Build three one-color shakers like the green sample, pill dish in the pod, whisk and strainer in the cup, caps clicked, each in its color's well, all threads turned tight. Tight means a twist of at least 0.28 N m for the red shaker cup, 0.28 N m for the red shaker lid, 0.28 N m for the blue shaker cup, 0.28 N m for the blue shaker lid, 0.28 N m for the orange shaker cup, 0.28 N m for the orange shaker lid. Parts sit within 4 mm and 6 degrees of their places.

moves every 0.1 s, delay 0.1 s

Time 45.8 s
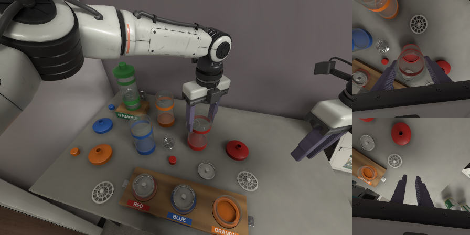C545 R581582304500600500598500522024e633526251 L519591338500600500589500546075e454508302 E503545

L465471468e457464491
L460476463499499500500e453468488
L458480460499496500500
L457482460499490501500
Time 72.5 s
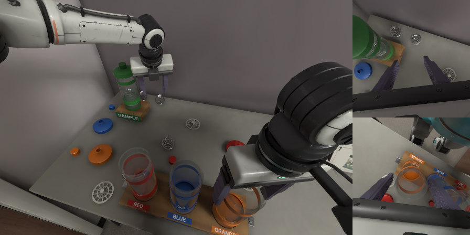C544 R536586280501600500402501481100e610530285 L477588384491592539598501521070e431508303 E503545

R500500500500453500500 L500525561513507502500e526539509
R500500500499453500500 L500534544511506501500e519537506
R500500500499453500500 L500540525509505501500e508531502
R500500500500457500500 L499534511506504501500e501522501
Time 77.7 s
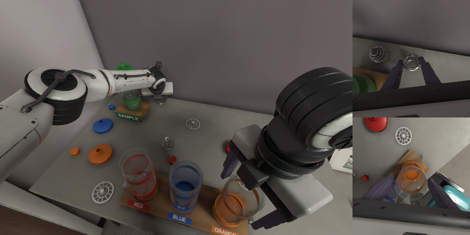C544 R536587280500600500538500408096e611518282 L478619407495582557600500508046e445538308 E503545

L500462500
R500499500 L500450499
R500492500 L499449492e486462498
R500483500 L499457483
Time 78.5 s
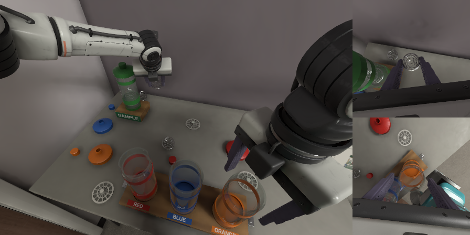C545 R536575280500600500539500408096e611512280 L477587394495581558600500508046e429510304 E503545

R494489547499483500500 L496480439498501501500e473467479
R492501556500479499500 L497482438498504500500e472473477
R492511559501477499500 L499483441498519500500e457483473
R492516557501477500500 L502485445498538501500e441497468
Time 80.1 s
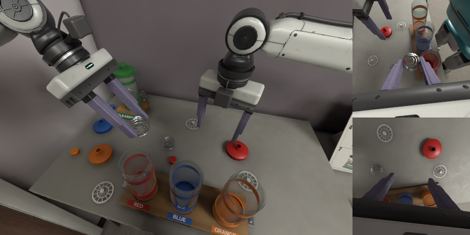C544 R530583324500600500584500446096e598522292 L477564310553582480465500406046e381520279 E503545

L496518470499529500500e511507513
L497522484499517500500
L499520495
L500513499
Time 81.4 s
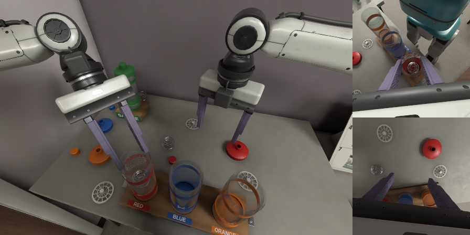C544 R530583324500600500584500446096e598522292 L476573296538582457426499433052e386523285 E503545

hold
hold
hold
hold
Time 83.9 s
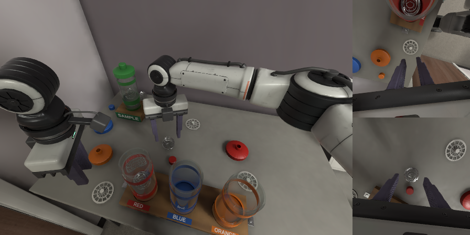C544 R492609338500600499598500521070e557535302 L440595294487599497521500402029e377519274 E503545

L500546500
L501532500
L501519500e502506503
L501509500e500501501
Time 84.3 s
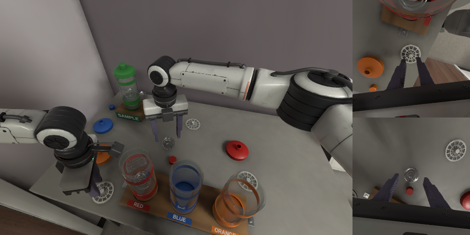C545 R492609338501600500598500522070e557535302 L440614294486599496521499402029e379527278 E503545

Le501499501
hold
hold
hold
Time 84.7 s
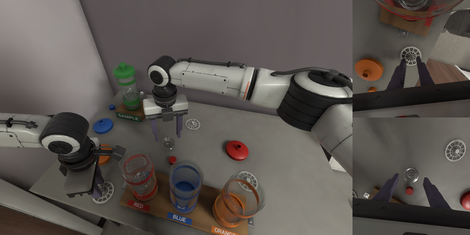C544 R492609338500600500598500521070e557535302 L440617294486599497521500402029e380528279 E503545

hold
R500505500
R500511500
R500518500
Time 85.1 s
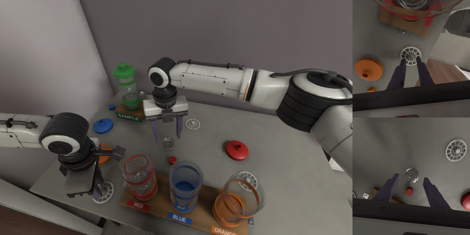C544 R492611338501600500598500521070e557536302 L440617294486599497521500402029e380528279 E503545

R500521500
R500518500
R500511500
hold
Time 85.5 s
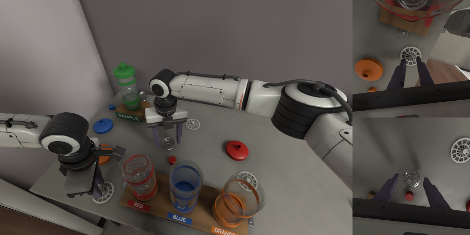C545 R492618338501600500598500521070e557540302 L440617294486599497521500402029e380528279 E503545

R500501500
hold
R500500500500500500466
hold
R500501500
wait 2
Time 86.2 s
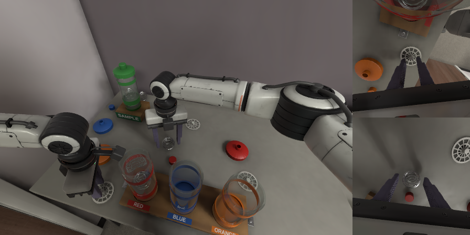C544 R492619338500600500598500521064e557541302 L440617294486599497521500402029e380528279 E503545

hold
hold
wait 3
R500491500
R500481500
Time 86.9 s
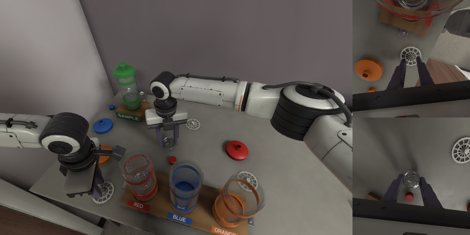C544 R492619338501600500598500521047e556541302 L440617294486599497521500402029e380528279 E503545

R500467500
R501456497
R504450486e513473500
R507452473e520473499
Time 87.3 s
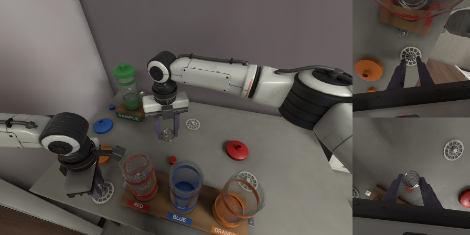C545 R492603337500600500598500521047e558535302 L440617294486599497521500402029e380527279 E503545

R510456463e525475497
R512460457
R512463453
R513465451
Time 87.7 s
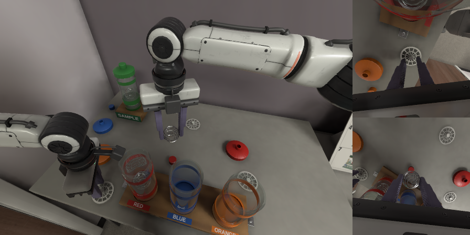C544 R497584321500600501598500521047e568523302 L440617294486599497521500402029e379527279 E503545

R514467450
R514469450e515481493
R513475452e513482493
R511485456e510486494
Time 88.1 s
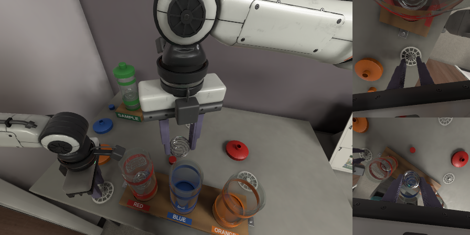C544 R503570299500600501598500521047e576515299 L440617294486599497521500402029e379527279 E503545

R508503469e507498498
R504518483
R501522493
R500518498
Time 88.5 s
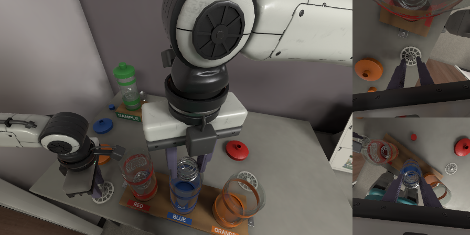C544 R506572288501600500598499521047e579513298 L440617294486599497521500402029e379527279 E503545

R500509500
hold
hold
R500502500500500500510 L500506501
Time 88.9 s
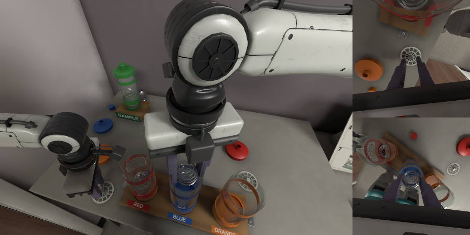C544 R506575288500600500598500521047e580516298 L440617294486599497521500402029e380527279 E503545

R500502500500500500505 L500512500
L500513500
L500511500500500500471
L500507500
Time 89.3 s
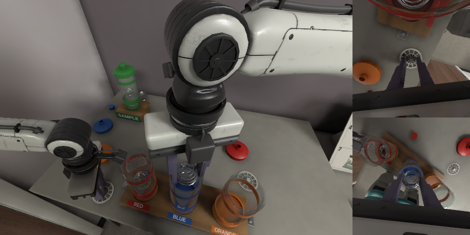C544 R506575288500600500598500521054e580516298 L440621294486599497521500402029e380529280 E503545

hold
hold
L500500501
hold
hold
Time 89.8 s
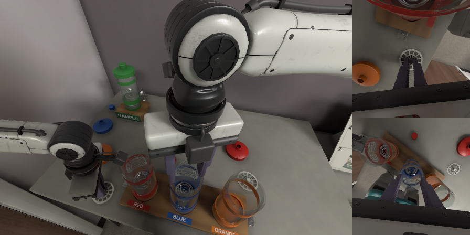C544 R505575288500600500598500522053e580516298 L440622294486599497521500402011e380530280 E503545

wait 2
R501493501 L500490500
R503482502500500500477 L500477500
R508470508 L500458500
R515468516 L501443499e495474490
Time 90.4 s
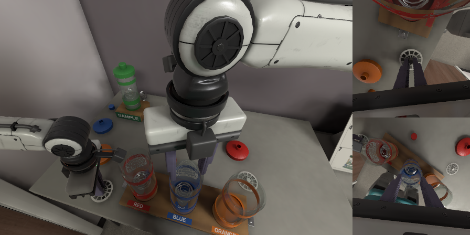C545 R506572288500600500598500521052e580514298 L440618294487599497521500402011e379528279 E503545

R525486528 L504436500e500469493
R535510537 L509434501
R542527537 L519436501
R544534531 L529440501
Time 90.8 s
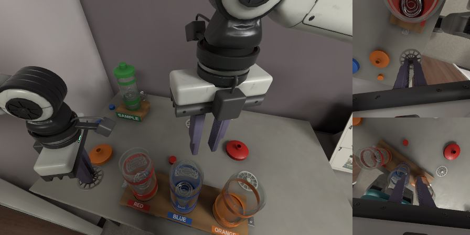C544 R516566300499600500598501522030e590515294 L442591294487599498521501402011e379516275 E503545

R547536519501500499500 L538445502
R551537509 L545450503e542462521
R552537499 L550461502
R551538491e542518462 L550475502
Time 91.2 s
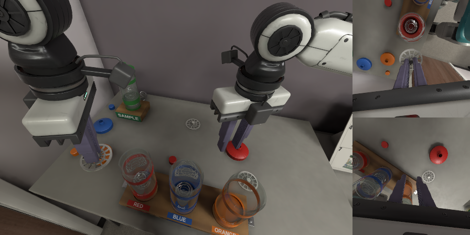C545 R537581309500600500598500522030e608526286 L457566295486599497521500402011e393501283 E503545

R544543488e536517462 L538503502e525490512
R536548489e527519466 L523526502e520506515
R524550493e517520476 L510531501e510512514
R514548497e509517486 L504523501
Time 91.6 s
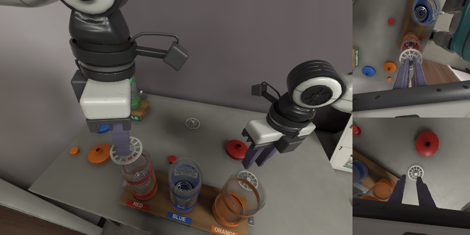C544 R556600305500600500598500522030e623534270 L473565296486599497521500402011e408496291 E503545

R506537498 L500512500
R501522499
R500509500
hold
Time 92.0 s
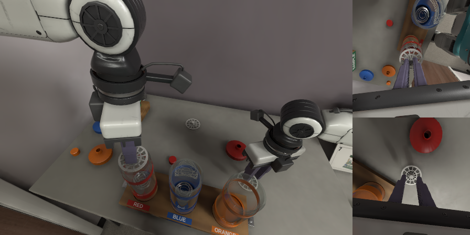C544 R560616304500600500598500522030e625541267 L474572296486599497521500402011e409499293 E503545

R500500500
hold
R500501500
R500506500 L501501499
R500512500 L502502498
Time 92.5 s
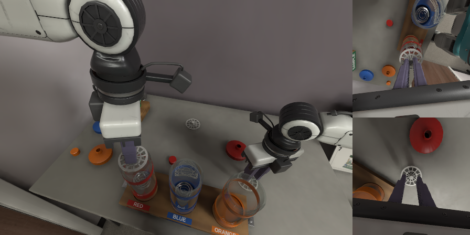C544 R560617304500600500598500522030e625541267 L474572296486599497521500402011e409499293 E503545

R500513500 L501504499
R500511501500500500470 L500505500
R500506500 L500507500
R500503500 L500508500
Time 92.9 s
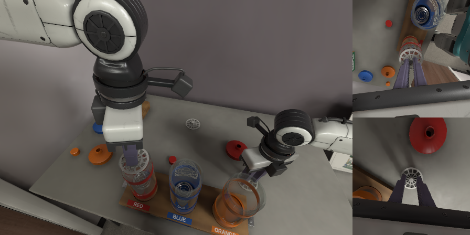C544 R560622304500600500598500522030e625543267 L475574296486599497521500402011e409500294 E503545

L500508500
R500500500 L500508500
L500508500
L500508500
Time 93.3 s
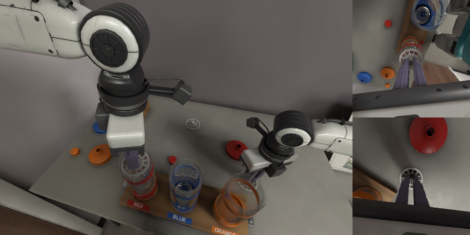C544 R560623304500600500598500522011e625543267 L475577296486599497521500402011e409501294 E503545

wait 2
L500501500
hold
L500501500500500500513
hold
R500498500 L500500500
R500490500
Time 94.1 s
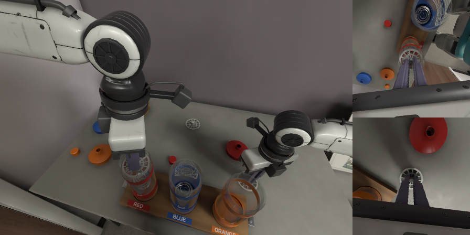C544 R560623304500600500598500522011e625543267 L475579296486599497521500402011e409502295 E503545

R500479500 L500499500
R500462500 L500497500
R498447500500500500500 L500494500
R490442502e496475510 L499487500500499500500
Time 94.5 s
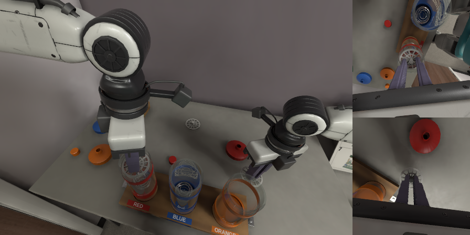C545 R560610304500600500598500521011e625540267 L475578296486599497521500402024e409502295 E503545

R480444506 L498480502500498500540
R465452510 L490472511500495499540e489489489
R452462513 L480468524501490499540
R444468510 L469481536501486498540
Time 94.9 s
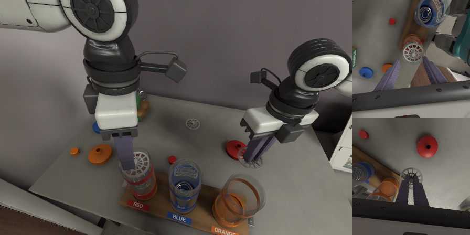C544 R549587307500600500598500521011e619530275 L472568299487599497527500404075e407499292 E503545

R442469503 L462498544500484498500
R444469491 L459510548501483498500
R448470479 L459517548502482498500e480516493
R453472468 L460521547502480499500e485515495
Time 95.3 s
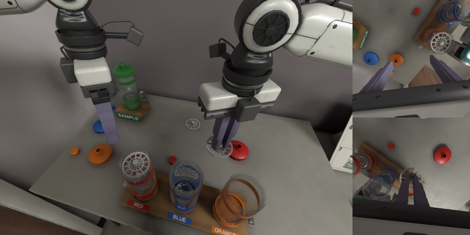C545 R525574305501600500598499521011e599521291 L455567318492600495550499413104e396503287 E503545

R458477461 L461523547502480499500e489514497
R466493464 L462526547503480499500
R474508472 L462528547503480499500
R486516485 L463531546503480499500
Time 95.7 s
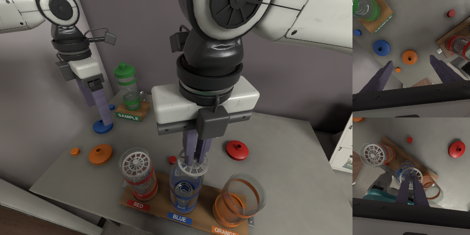C544 R508567290501600501598499521011e582513297 L438578338496600495574499432104e391510286 E503545

R496517495 L464534545504481499500
R500511500 L466538542504482499500
L469542538503483499500e509519512
L476546531503485500500e511519512
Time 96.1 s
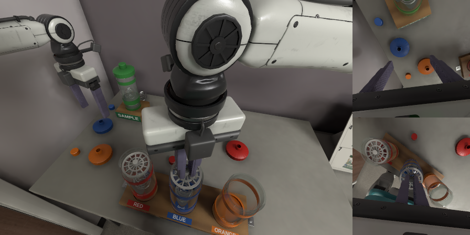C545 R505573288500600500598500521011e579515298 L422593356500600497590499456104e391519289 E503545

L484546522503488501500
L493536512503493501500
L499523505502497500500
L501511501
